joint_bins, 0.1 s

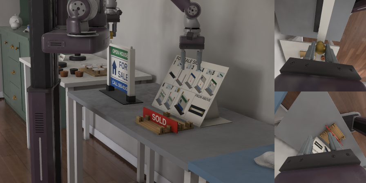R joints 9 22 53 57 0 48 -99, 504 -258 305, 1 0 -100, -100 0 -1, 51. L joints 82 19 29 93 0 40 35, 113 573 341, 0 -2 -100, -89 -46 1, 33. Torso joints 841. Base. Camera 327 -1978 602, -2 97 -23, 100 3 2

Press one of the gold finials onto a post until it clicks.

128 128 128 128 128 128 128 140 128 129 129 129 128 125 128 1 128 128 128 128
